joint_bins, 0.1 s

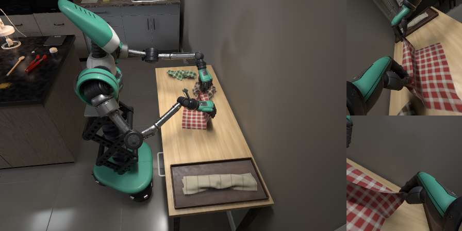R joints 33 33 -27 102 14 -57 38, 626 -193 1002, 42 9 -90, 91 -3 42, 0, tips 15 42 125, 22 51 126, 2 46 125, -13 47 122, -27 49 109. L joints 71 13 -47 49 81 -75 -53, 624 33 1002, 2 -8 -100, -25 97 -8, 0, tips 17 -39 124, 21 -53 126, 5 -50 127, -13 -47 122, -28 -49 109. Torso joints 317. Base. Camera 301 -1056 1863, 8 71 -70, 99 -11 0

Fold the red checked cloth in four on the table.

126 128 128 130 125 128 130 0 128 128 128 128 128 128 128 128 128 128 128 128 128 128 128 128 128 128 128 129 127 126 0 128 128 128 128 128 128 128 128 128 128 128 128 128 128 128 128 128 128 128
